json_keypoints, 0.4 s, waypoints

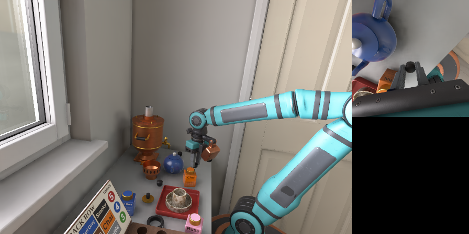R 341 18 58, 0 0 -100, -26 -97 0, 25. Camera -66 806 558, 54 -79 -30, -81 -58 8
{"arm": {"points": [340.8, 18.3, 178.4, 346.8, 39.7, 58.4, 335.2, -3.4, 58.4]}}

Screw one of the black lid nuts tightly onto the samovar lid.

{"arm": {"points": [445.1, 11.0, 320.1, 451.8, 18.5, 200.1, 438.1, 3.5, 200.1]}}
